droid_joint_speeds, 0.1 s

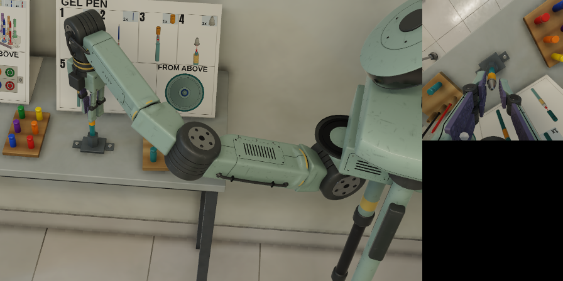R joints -35 109 81 68 75 105 76, 822 -13 131, 0 0 -100, 93 -38 0, 20. Torso joints 583. Camera 313 1101 1341, 12 -67 -73, -96 -26 7

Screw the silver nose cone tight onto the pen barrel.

[-0.01, 0.10, 0.15, 0.00, -0.12, -0.09, -2.01, 0.83, 0.000]
